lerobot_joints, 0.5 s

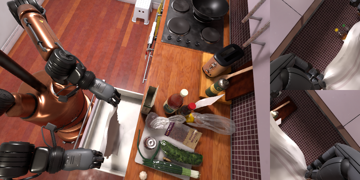R joints -10 43 58 62 -47 47 1, 518 180 1306, 23 33 -92, 52 75 40, 0, tips 10 31 106, 14 42 105, 2 42 106, -11 39 102. L joints 38 -27 37 111 -46 41 50, 391 303 1306, 32 23 -92, -76 -52 -40, 0, tips 13 -30 104, 17 -43 106, 4 -41 106, -10 -39 102. Torso joints 100. Camera 549 261 1833, -29 24 -93, 52 85 6
{"right_j1.pos": -9.7, "right_j2.pos": 43.1, "right_j3.pos": 57.6, "right_j4.pos": 62.3, "right_j5.pos": -47.3, "right_j6.pos": 47.1, "right_j7.pos": 1.5, "right_grip.pos": 0, "right_thumb_x.pos": 9.9, "right_thumb_y.pos": 30.9, "right_thumb_z.pos": 105.7, "right_index_x.pos": 14.5, "right_index_y.pos": 42.3, "right_index_z.pos": 105.3, "right_middle_x.pos": 2.2, "right_middle_y.pos": 42.5, "right_middle_z.pos": 106.4, "right_ring_x.pos": -10.8, "right_ring_y.pos": 38.5, "right_ring_z.pos": 101.8, "left_j1.pos": 38.2, "left_j2.pos": -27.3, "left_j3.pos": 36.6, "left_j4.pos": 110.9, "left_j5.pos": -45.5, "left_j6.pos": 41.3, "left_j7.pos": 49.6, "left_grip.pos": 0, "left_thumb_x.pos": 12.6, "left_thumb_y.pos": -30.3, "left_thumb_z.pos": 104.2, "left_index_x.pos": 17.4, "left_index_y.pos": -43.1, "left_index_z.pos": 105.7, "left_middle_x.pos": 3.5, "left_middle_y.pos": -41.2, "left_middle_z.pos": 105.7, "left_ring_x.pos": -10.2, "left_ring_y.pos": -38.5, "left_ring_z.pos": 101.9, "t1.pos": 100.2}

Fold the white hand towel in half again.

{"right_j1.pos": -10.1, "right_j2.pos": 42.3, "right_j3.pos": 55.7, "right_j4.pos": 64.1, "right_j5.pos": -46.0, "right_j6.pos": 54.3, "right_j7.pos": 1.7, "right_grip.pos": 0, "right_thumb_x.pos": 14.7, "right_thumb_y.pos": 54.9, "right_thumb_z.pos": 96.7, "right_index_x.pos": 16.7, "right_index_y.pos": 29.4, "right_index_z.pos": 100.2, "right_middle_x.pos": 4.4, "right_middle_y.pos": 34.8, "right_middle_z.pos": 102.3, "right_ring_x.pos": -10.8, "right_ring_y.pos": 39.2, "right_ring_z.pos": 102.1, "left_j1.pos": 35.2, "left_j2.pos": -25.6, "left_j3.pos": 35.8, "left_j4.pos": 111.6, "left_j5.pos": -39.8, "left_j6.pos": 48.3, "left_j7.pos": 46.4, "left_grip.pos": 0, "left_thumb_x.pos": 14.4, "left_thumb_y.pos": -47.1, "left_thumb_z.pos": 97.6, "left_index_x.pos": 16.5, "left_index_y.pos": -30.2, "left_index_z.pos": 100.0, "left_middle_x.pos": 4.0, "left_middle_y.pos": -36.3, "left_middle_z.pos": 102.8, "left_ring_x.pos": -10.2, "left_ring_y.pos": -38.5, "left_ring_z.pos": 102.0, "t1.pos": 100.2}
